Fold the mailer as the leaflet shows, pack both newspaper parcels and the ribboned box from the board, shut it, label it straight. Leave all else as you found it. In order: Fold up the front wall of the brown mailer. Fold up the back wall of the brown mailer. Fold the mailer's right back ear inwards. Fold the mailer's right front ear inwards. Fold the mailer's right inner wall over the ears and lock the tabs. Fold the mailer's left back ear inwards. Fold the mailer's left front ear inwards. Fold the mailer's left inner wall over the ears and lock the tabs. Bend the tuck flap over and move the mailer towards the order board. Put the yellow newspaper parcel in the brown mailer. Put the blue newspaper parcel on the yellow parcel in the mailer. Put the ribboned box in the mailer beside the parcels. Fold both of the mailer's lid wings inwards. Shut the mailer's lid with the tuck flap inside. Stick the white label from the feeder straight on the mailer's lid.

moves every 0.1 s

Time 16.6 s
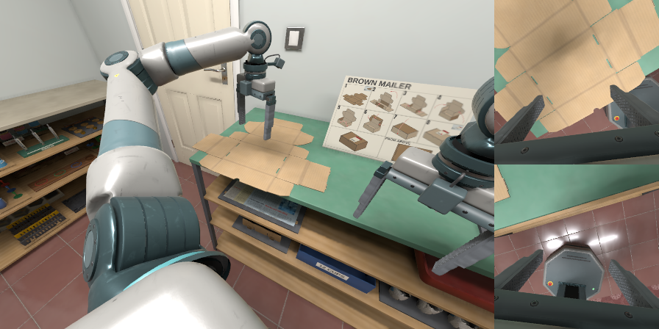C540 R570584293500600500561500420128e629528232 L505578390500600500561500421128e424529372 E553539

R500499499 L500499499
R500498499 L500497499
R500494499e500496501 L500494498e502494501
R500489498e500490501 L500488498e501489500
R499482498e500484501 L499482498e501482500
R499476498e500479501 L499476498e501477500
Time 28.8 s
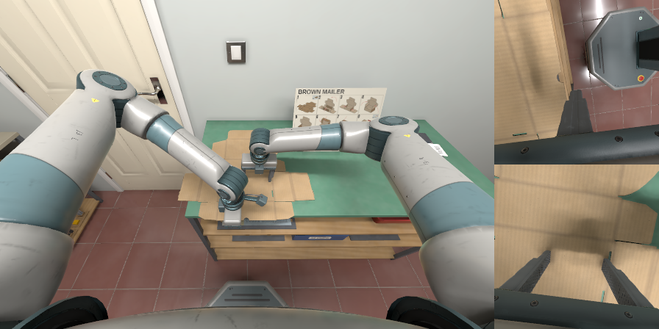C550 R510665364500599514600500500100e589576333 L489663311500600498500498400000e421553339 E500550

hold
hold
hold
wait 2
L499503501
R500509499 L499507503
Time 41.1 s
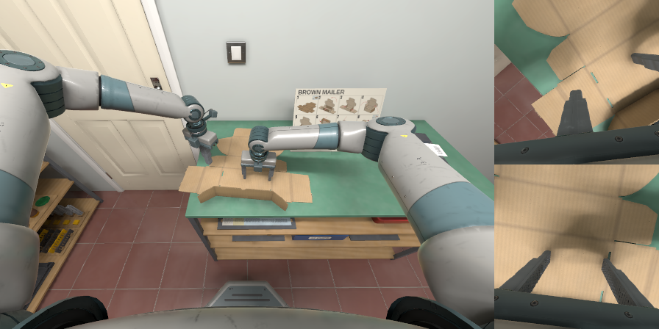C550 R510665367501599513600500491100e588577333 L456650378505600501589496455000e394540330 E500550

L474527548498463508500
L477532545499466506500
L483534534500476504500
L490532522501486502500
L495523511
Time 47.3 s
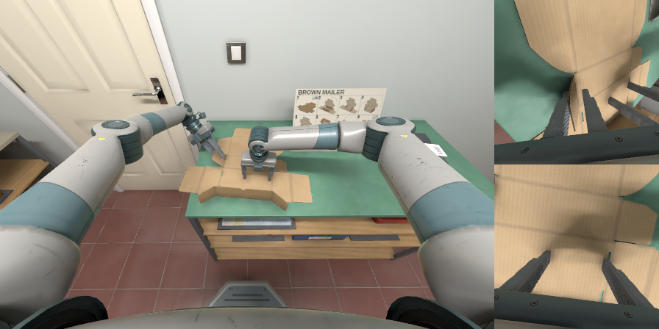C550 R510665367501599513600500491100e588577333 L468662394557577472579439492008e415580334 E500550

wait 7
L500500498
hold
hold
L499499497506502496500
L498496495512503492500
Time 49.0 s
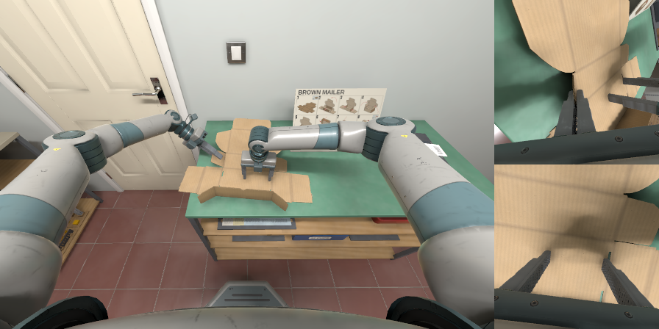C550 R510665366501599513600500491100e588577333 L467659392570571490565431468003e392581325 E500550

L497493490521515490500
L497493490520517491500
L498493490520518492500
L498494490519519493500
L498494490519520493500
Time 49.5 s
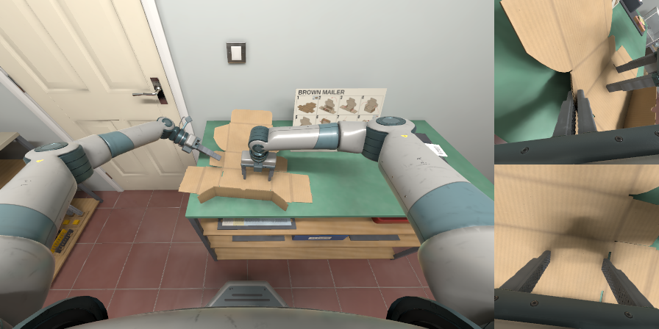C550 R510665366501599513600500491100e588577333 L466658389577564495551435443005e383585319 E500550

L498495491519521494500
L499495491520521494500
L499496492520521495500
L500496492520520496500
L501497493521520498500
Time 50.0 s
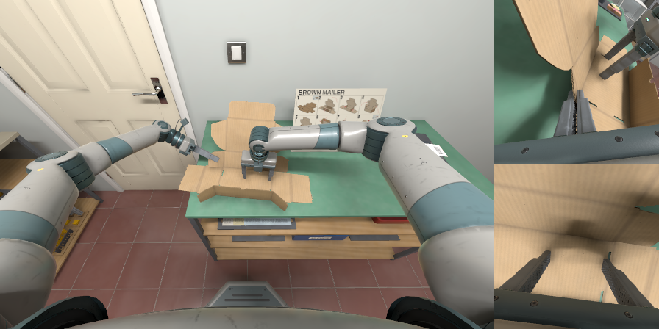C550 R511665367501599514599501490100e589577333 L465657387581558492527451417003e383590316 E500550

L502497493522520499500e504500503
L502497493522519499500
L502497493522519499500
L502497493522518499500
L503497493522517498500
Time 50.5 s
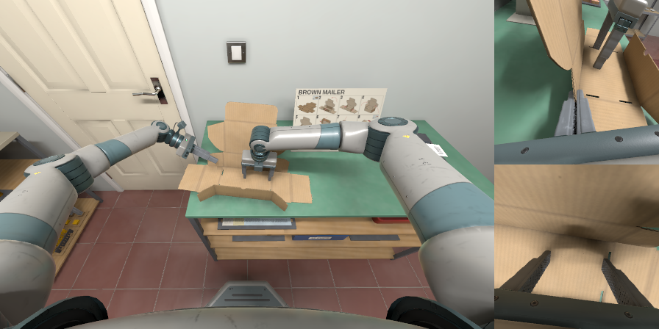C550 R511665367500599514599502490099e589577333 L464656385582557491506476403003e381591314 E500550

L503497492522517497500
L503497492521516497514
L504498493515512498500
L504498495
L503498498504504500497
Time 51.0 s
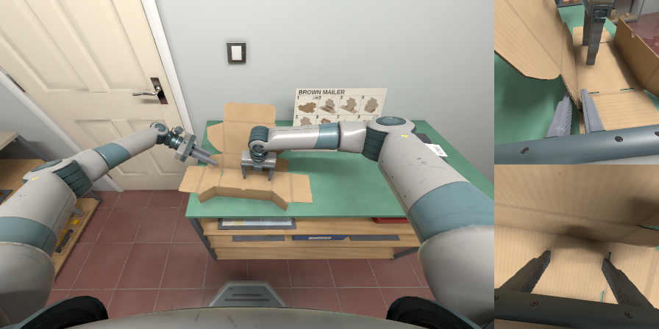C550 R511665367501599514600500490100e588577333 L464656383583556491491498400018e380594312 E500550

hold
hold
L505498498
L512501497
L521505496e512503507
L529509494
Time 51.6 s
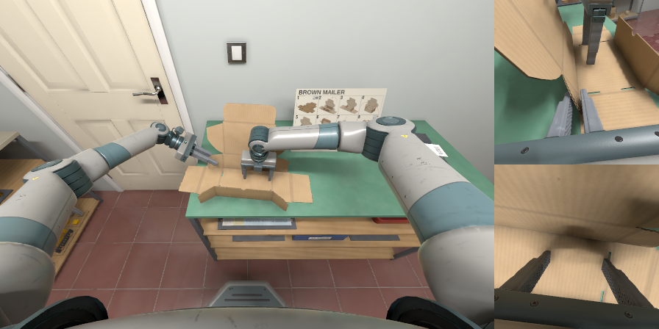C550 R511665367501599514600500490100e589577333 L465656383582556492491499400017e381594312 E500550

L535513493
L535514493
L533515493499501500497
L527515494499501500497
L519515495
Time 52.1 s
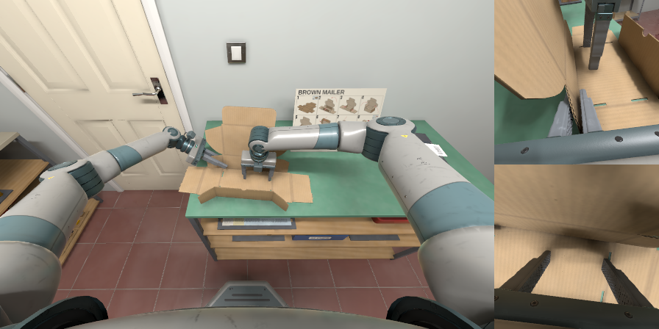C550 R511665367501599513600500491100e588577333 L476661382582556491490499400014e386597315 E500550

L512511496
L507507497500501500486
L504504498
L503504499500500500500
hold
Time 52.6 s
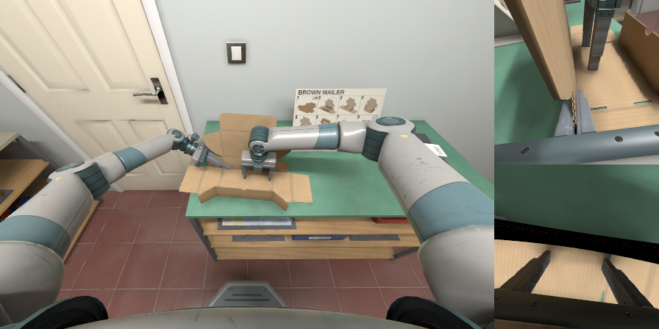C550 R511665367501599514600500491100e588577334 L478663382582556490490498401003e388599315 E500550

hold
R504496498500501501496 L502506498
R509483495500501504460 L500507497
R524475490499500513460
R538468485499498523460
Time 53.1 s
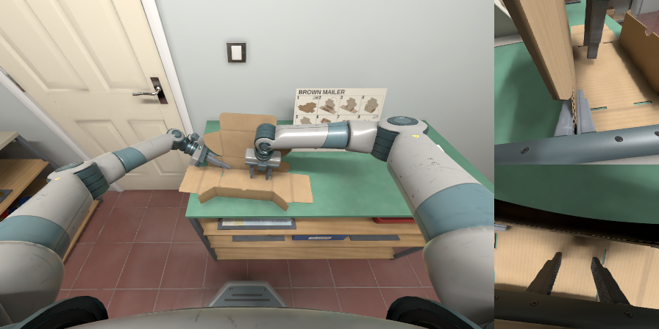C550 R514661365495599513599506490042e594576332 L479663381583555490490498401003e388599315 E500550

R552472482498497530462e605498446
R559476483498496533484e607499433
R563481490498497533500
R564486499499498531488
R563490509500498530500
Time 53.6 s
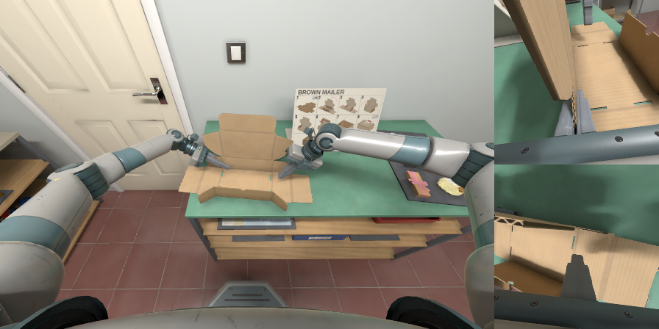C550 R537653361454588509588546494000e632576308 L478663381583556490490498401003e387599315 E500550

R560494519500499528500
R548497535500500524500
R532500548499500518500
R506502551499500512500
R484503545499500508500
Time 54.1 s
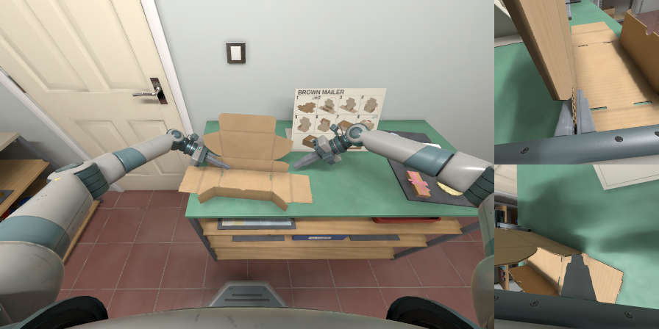C550 R551653374432573508573568493000e639582297 L478663381582556490490498401003e387599315 E500550

R473506524500500504500e475512523
R472509501502500501500e487508511
R478511479505500498500e504501495
R481511465507500496500
R476509461510501493500
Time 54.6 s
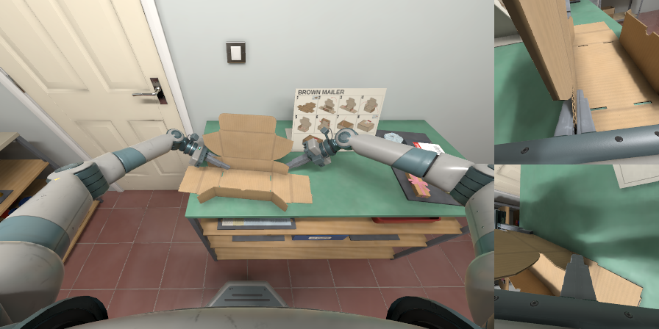C550 R542657373432572511572569496000e635585300 L478663381582556490489498401003e387599315 E500550

R467506461511501491500
R459504465512501489500
R455504469512501488500 L500507498
R454503483512502485500
R454503500512504482500
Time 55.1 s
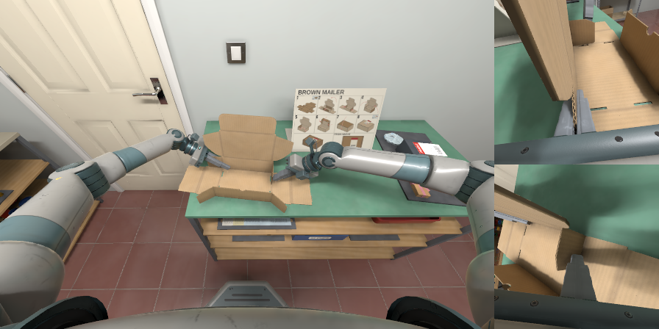C550 R527659362445580524583556505000e635583302 L478663381582556490488498401003e388599315 E500550

R459500518512505482500
R465498528510505484500
R477497525507504489500
R487498517
hold
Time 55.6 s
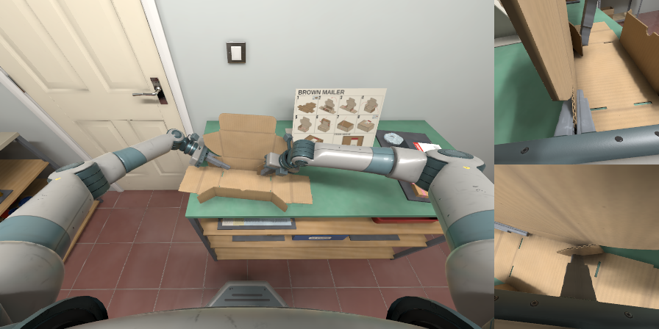C550 R516659369461585535592540505000e621586314 L478663381583556490489498401003e388599315 E500550

hold
hold
R500499500
hold
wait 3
R499500500
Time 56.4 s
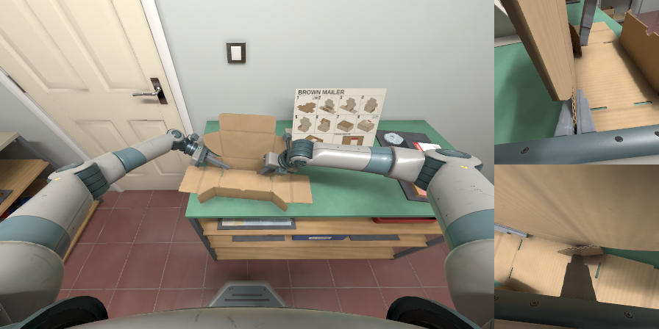C550 R516659370461585535592540505000e620586314 L478663381583556490489498401003e387599315 E500550

hold
hold
hold
hold
R505489489496500500500
R511477478492500501500e515479497
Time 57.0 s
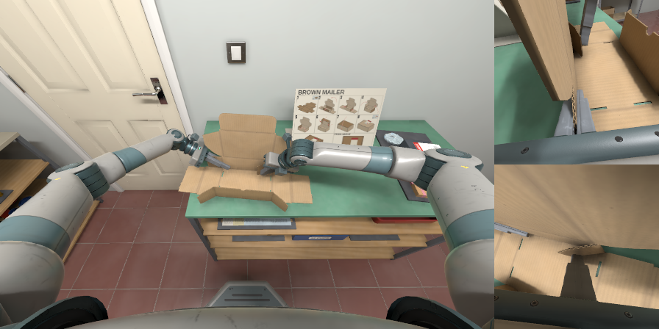C550 R517658368461586534592540504000e620586314 L478663381583556490489498401003e387599315 E500550

R518464472489501501500e520469496
R522458469486501501500
R527459466485500501500
R530464460485500502500
R533476450487499504500
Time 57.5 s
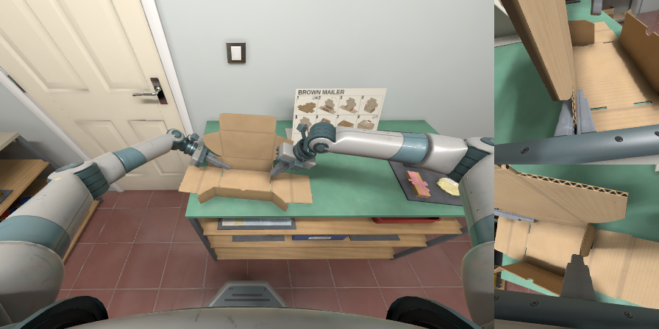C550 R526644356460590519591542496000e629574311 L478663381582556490489498401003e388599315 E500550

R535488441489499505500
R536497434490499507500
R534502432491499507500e543495447
R522506435492500506500
R507512440494500505500
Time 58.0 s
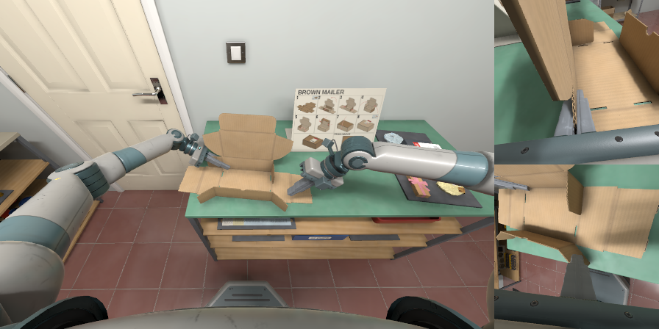C550 R538643331452587508587549492000e646572293 L478663381582556490489498401003e387599315 E500550

R485521450
R470531460500499500500
R468541476508500493500e472549517
R473548492516500486500e462566517
R490542508517502486500e471558506
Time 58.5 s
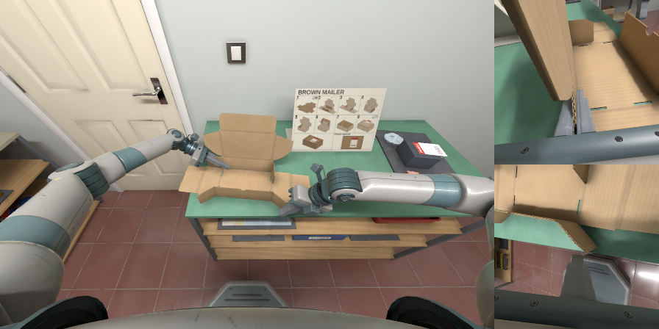C550 R530657320458590514590543496000e642585293 L478663381582556490489498401003e387599315 E500550

R509529521514502489500
R524515532
R531507540
R525503546499500499500
R515501550496500500500
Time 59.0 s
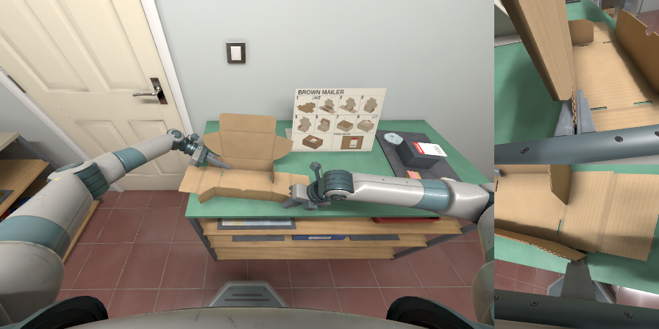C550 R537663333465591522593537497000e640590291 L478663382582556491490498401003e387599315 E500550

R498500548491500500500
R483500545488501500500
R469500538484501498500e456497551
R460500533482501496500e444498557
R454499523481500494500e437498557
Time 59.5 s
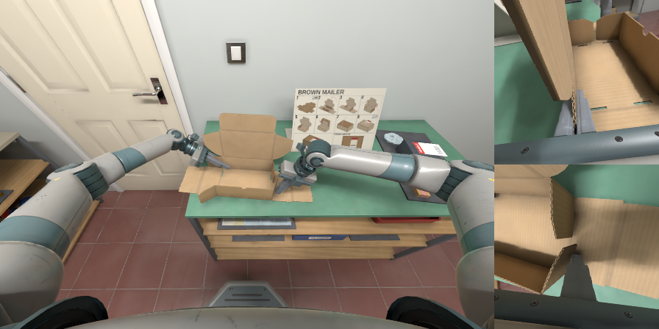C550 R529664349467594505594534490000e629587306 L478663382582556491490498400003e387599315 E500550

R452498513481499493500e434499552
R456498498483499492500
R461498486486499492500
R472499483491499493500
R483499487
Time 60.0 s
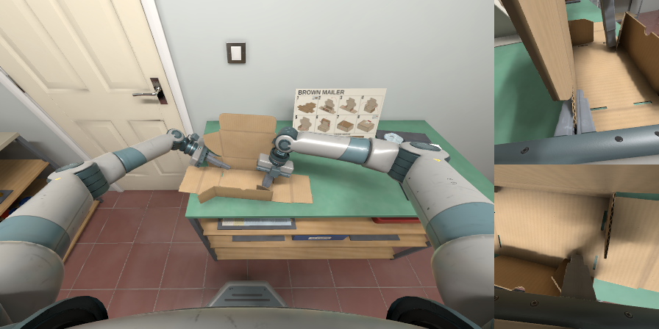C550 R515664347476596485597521486000e608588322 L478663381582556490489498401003e388599315 E500550

R492499493498500498500
hold
hold
hold
R516500510505501504500
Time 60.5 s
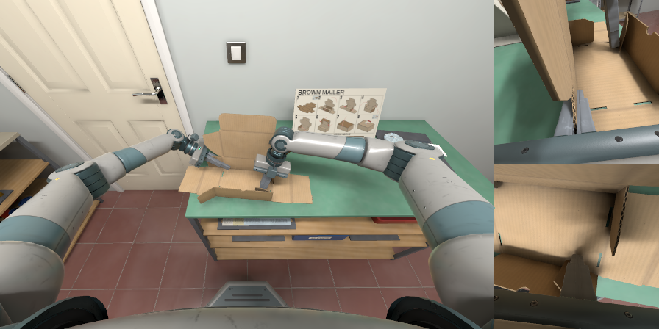C550 R513664347477596484597520485000e605588323 L478663381582556490489498401003e388599315 E500550

R532500518511501508500
R548501512518501510500
R555500498522501510500
R557498483524500508500
R556495478522500505500e567492439
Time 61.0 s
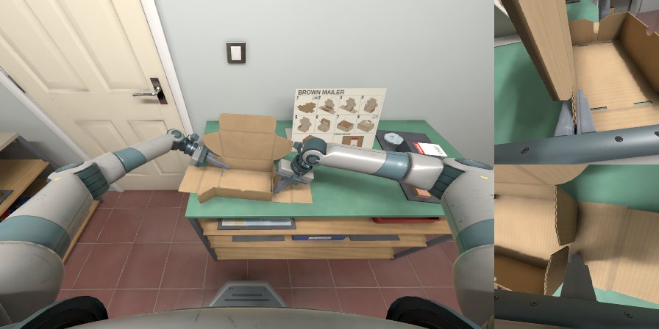C550 R532664348466594508594534491000e627588308 L478663381582556490489498401003e387599315 E500550

R557492486512500497500e546483459
R558491499500500489500e525476484
R560489513491501483500e506472506
R563489520487501479500
R567491517488502478500
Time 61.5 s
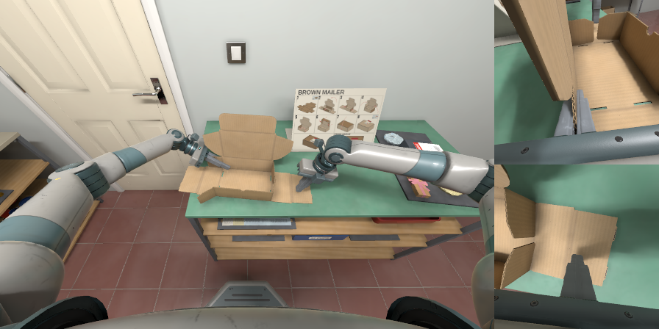C550 R555660349482598507598519491000e638579299 L478663381582556490489498401003e387599315 E500550

R568496510490501478500
R556507503494501482500
R539515499496500487500
R521515498
hold
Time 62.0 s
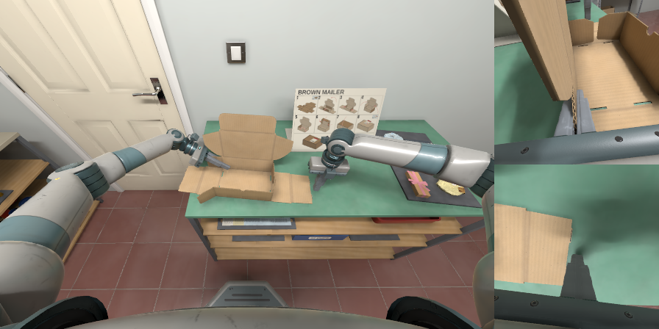C550 R573663351501600500599499489000e638576301 L478663381582556490489498401003e387599315 E500550

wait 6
R499499500
hold
hold
R498503501
R496507502
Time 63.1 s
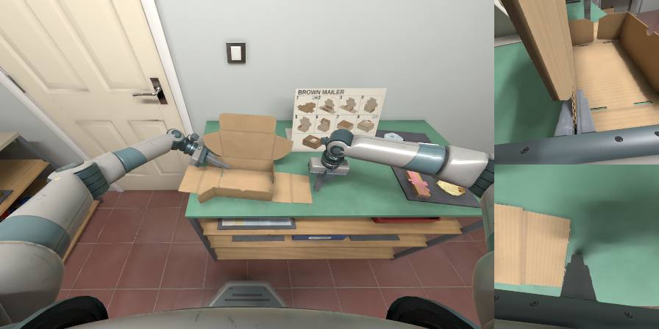C550 R573664351502600500599498489000e638577301 L478663381582556490489498401003e387599315 E500550

R494508502
R492507502
R491504501
R490502501
R491501500
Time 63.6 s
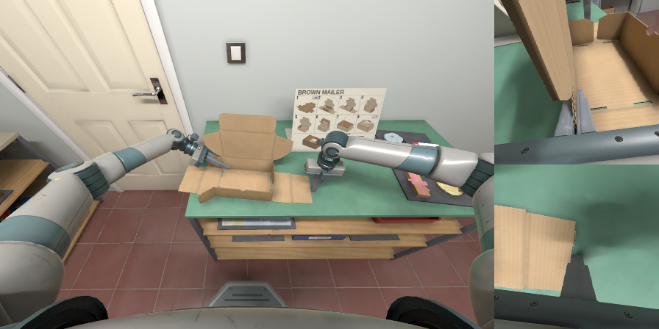C550 R571666352502600500599498489000e636578303 L478663381582556490489498401003e387599315 E500550

R493500500
R495496500501500504500
R494491500501499509500
R494488500502500516500e518494481
R494488500502499521500
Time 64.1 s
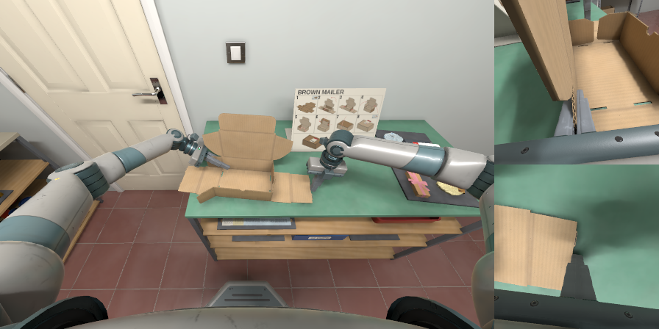C550 R570664352493600500599507489000e638578301 L478663381582556490489498401003e387599315 E500550

R493490500503500525500
R493492501503500526500
R492493501503500527500
R491493502503500527500
R490493502504500527500
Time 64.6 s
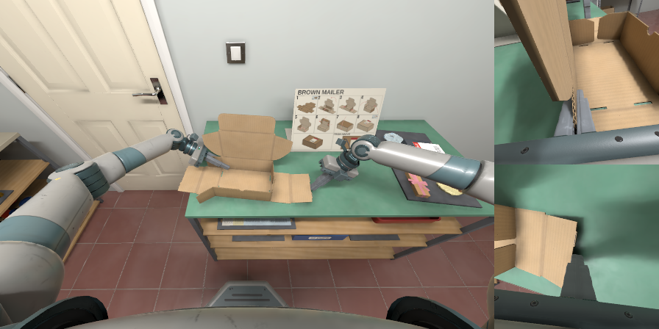C550 R568662351460592503591540490000e647578288 L477663382582556490489498401003e387599315 E500550

R488492502504500527500
R485492503504500527500
R483491503503501527500
R477485504503501527500
R476479503503501525500
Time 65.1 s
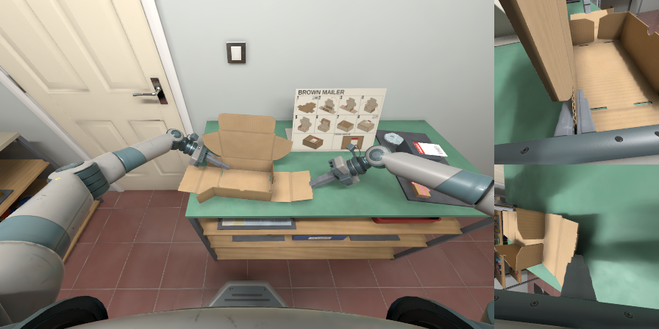C550 R563659352431572506572569492000e651582279 L478663381582556490489498401003e387599315 E500550

R472470504503501520500
R466466503502500514500e497503504
R458472504
R452483504
R448498505
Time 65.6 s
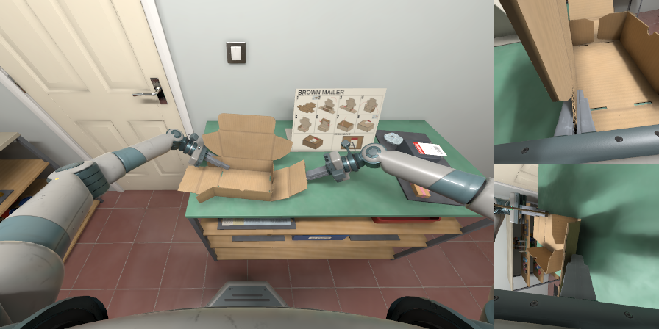C550 R549649354421560508560580494000e649585280 L477663382582556490489498401003e387599315 E500550

R449506505500500501540
R453502504500500500540
R461494503500500500540
R473491502500500500540
R485493500500500500540
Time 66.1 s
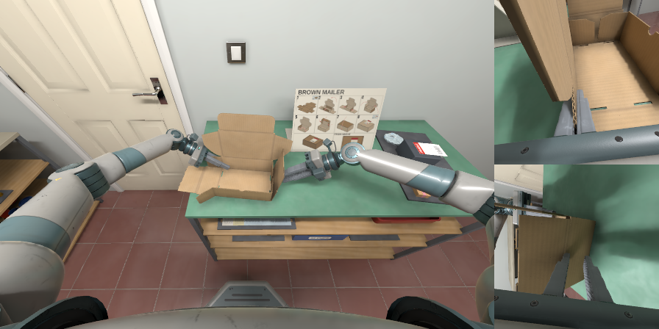C550 R533649355421560508560580493039e643588288 L478663381583555490489498401003e388599315 E500550

R494495500501500500515
hold
hold
R500499500
hold
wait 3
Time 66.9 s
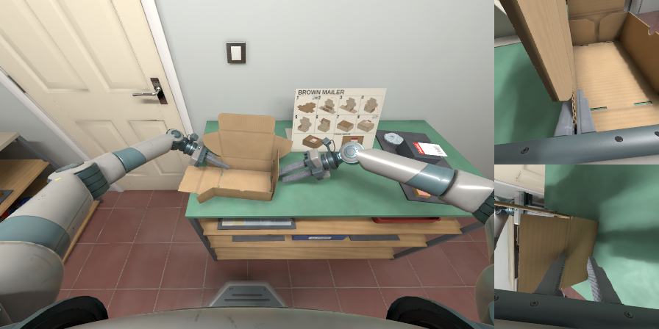C550 R533648355421560508560580494042e643588289 L478663381583555490489498401003e387599315 E500550

R489494501500501499500e495494511
R478489501499501497523
R469486502499501494500
R468487502499500491521
R471493502499500486500
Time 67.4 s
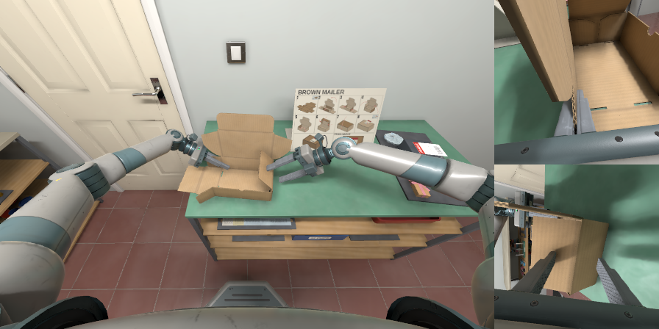C550 R524644356425565508565576493080e640584295 L477663381583555490489498401003e388599315 E500550

R476501502499500481495
R484506503501502477500
R490508505502503475492
R495509506504504474500
R497509507505505475497
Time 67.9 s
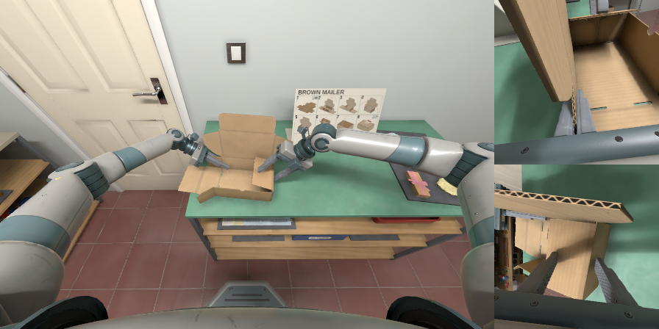C550 R519646358448585511584553491069e630577310 L478663381582556490489498401003e388599315 E500550

R499510506506505475500
R500511505506504475497e462487533
R500513503507504475500e460489532
R500515502508503476496
R502520500509503477500
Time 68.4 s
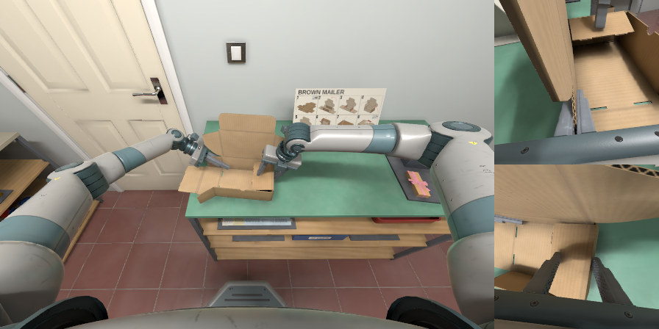C550 R519651359479595521597524490062e616572322 L478663381582556490489498401003e387599315 E500550

R502526499510503479493
R506532498510502480500
R505536498510501483490
R506530498507500488490
R502521498504500494490
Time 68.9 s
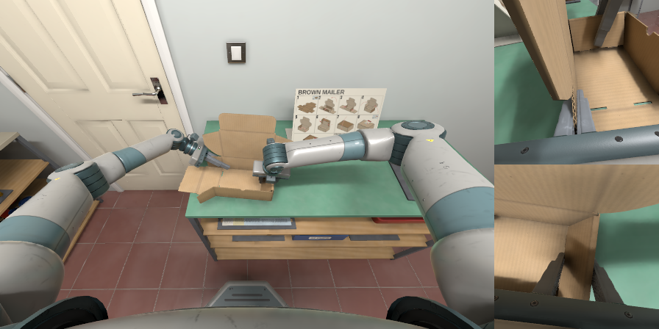C550 R522661359503594533599500489039e602576329 L478663382582556490489498401003e388599315 E500550

R504511499
R504507498500500500490
R506504498500500501490
R506503498500500500490
R507502498499500500490
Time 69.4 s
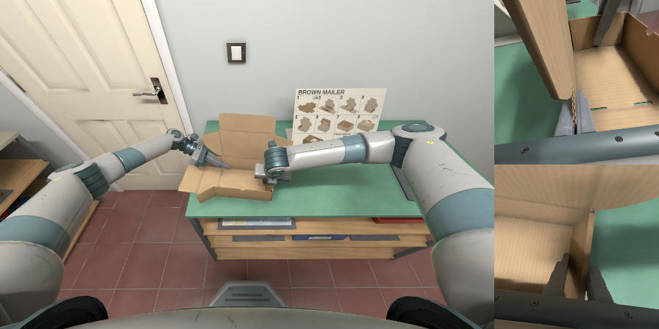C550 R523662359503594535599501489027e603578328 L478663382583556490489498401003e388599315 E500550

R507502498499500499490
R506502498499500498490e500497501
R505502498499500498490
R504502499499500498490
R503501499499500498490
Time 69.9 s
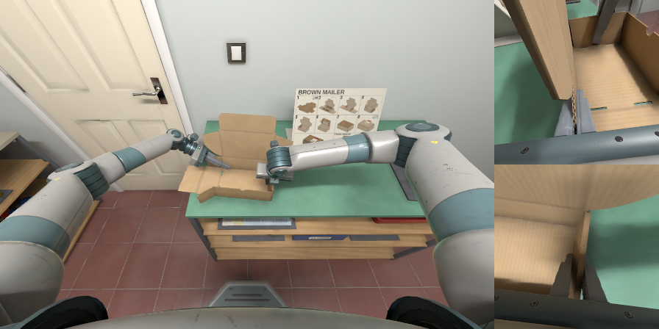C550 R525662358503594534599501489014e604577327 L478663382583556490489498401003e388599315 E500550

R502501499500500498492
R500501499500499499493
R500501499500499499494
hold
hold
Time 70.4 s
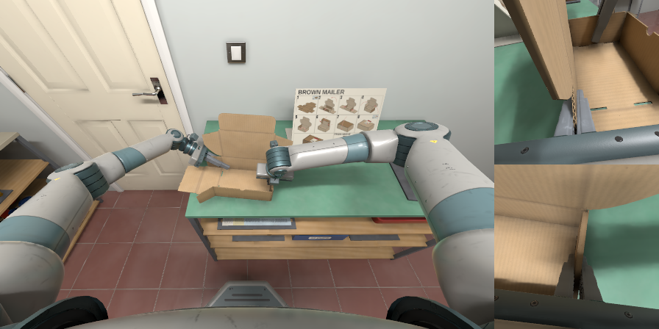C550 R525662358504594534599500489009e604576327 L478663381583556490489498401003e387599315 E500550

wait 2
R498507499
R498513499
R498520499
R498525499
R499524499499500501490
hold
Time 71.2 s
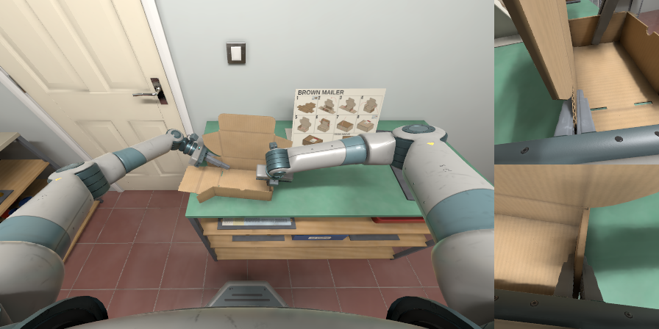C550 R525665359504594534599499489010e603578328 L477663382583556491489499401003e388599316 E500550

R499510499
R499504499
R499503499
hold
hold
